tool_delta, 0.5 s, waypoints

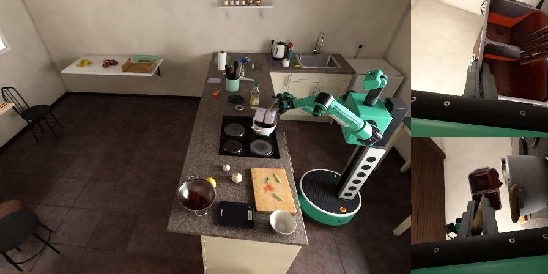R 606 1128 1789, -72 -14 -68, -7 99 -13, 8. L 511 1041 1511, -94 12 -33, 7 98 16, 3. Base. Camera 1305, -2 65 76, 100 3 0

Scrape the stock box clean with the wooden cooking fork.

R466503564513500504492 L500499500501500500497 B500500500
